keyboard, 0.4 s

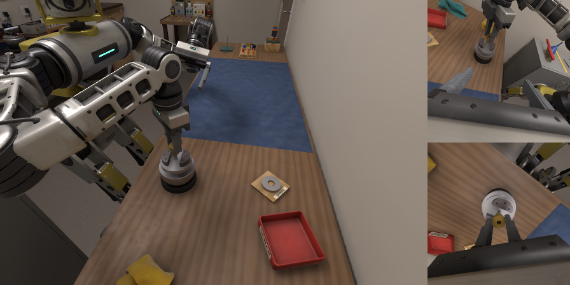R -99 358 406, 0 100 0, -57 0 82, 27. L -95 283 637, -28 56 -78, -96 -20 21, 110. Base. Camera 502, 1 65 76, 100 -1 0

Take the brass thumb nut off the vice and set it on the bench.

R> d14 r22 s20 e18 x27
